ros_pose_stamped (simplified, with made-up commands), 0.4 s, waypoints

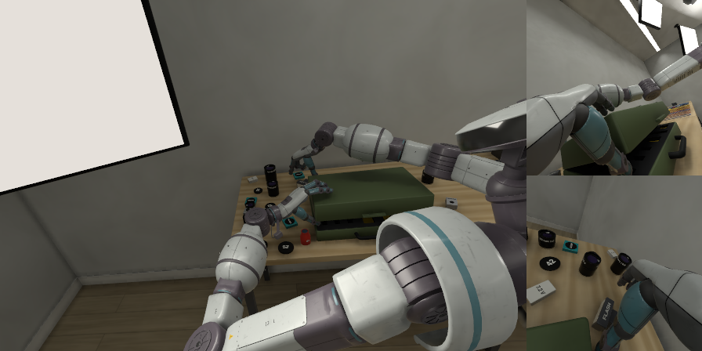R 935 211 880, -1 1 -100, 74 67 1, 85, tips 21 -13 152, 22 130 153, 8 54 93. L 617 223 930, 11 -84 -52, -32 47 -82, 110, tips 21 7 153, 30 -123 155, 6 -123 154. Base. Camera -223 477 1601, 86 -6 -51, -15 -98 -14
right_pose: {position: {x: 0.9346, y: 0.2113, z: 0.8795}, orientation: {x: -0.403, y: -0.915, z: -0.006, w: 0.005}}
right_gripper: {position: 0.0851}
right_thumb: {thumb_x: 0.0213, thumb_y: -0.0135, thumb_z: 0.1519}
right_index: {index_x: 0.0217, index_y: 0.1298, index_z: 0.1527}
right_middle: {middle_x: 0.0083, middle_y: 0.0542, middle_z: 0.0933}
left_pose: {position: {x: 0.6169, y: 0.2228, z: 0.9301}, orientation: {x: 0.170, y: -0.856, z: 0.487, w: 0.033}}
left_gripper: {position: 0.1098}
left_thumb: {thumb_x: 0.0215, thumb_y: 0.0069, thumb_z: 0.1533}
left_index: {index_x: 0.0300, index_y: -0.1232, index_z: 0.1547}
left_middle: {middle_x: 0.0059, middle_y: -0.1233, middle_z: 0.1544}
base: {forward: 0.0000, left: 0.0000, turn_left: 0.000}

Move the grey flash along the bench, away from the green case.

right_pose: {position: {x: 0.9350, y: 0.2106, z: 0.8579}, orientation: {x: -0.407, y: -0.913, z: -0.008, w: 0.002}}
right_gripper: {position: 0.0655}
right_thumb: {thumb_x: 0.0212, thumb_y: 0.0018, thumb_z: 0.1535}
right_index: {index_x: 0.0208, index_y: 0.1158, index_z: 0.1548}
right_middle: {middle_x: 0.0082, middle_y: 0.0539, middle_z: 0.0927}
left_pose: {position: {x: 0.6168, y: 0.2217, z: 0.9307}, orientation: {x: 0.171, y: -0.856, z: 0.486, w: 0.034}}
left_gripper: {position: 0.0956}
left_thumb: {thumb_x: 0.0225, thumb_y: 0.0039, thumb_z: 0.1543}
left_index: {index_x: 0.0302, index_y: -0.1229, index_z: 0.1544}
left_middle: {middle_x: 0.0059, middle_y: -0.1236, middle_z: 0.1544}
base: {forward: 0.0001, left: 0.0002, turn_left: 0.000}
